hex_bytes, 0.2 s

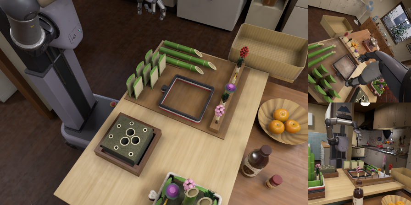R -33 492 704, 0 100 0, 94 0 -34, 68, tips 13 -2 105, 20 77 106, 5 80 105, -8 34 56. Base. Camera 851, -4 83 56, 100 4 0

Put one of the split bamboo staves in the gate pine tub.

7A9810A647FE7FF83C6178028648077FF79B8007FF787800800800800800800800
